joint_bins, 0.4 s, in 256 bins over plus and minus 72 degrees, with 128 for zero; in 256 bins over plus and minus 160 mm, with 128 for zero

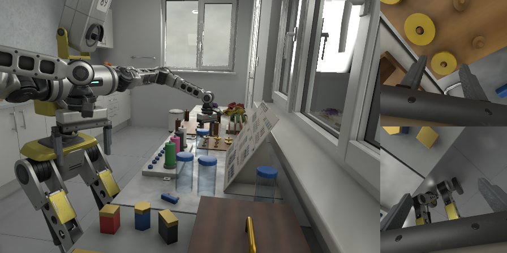R joints 129 58 -125 123 -74 79 -106, 361 -239 181, 0 0 -100, -30 -95 0, 110. L joints 43 94 -66 81 97 -68 -39, 310 607 34, 0 1 -100, -42 -91 -1, 55. Torso joints 326. Base. Camera 895 -660 420, -46 85 -24, 87 49 3

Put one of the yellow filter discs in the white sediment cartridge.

128 128 128 128 128 128 128 255 127 127 127 127 128 130 128 128 128 128 128 128
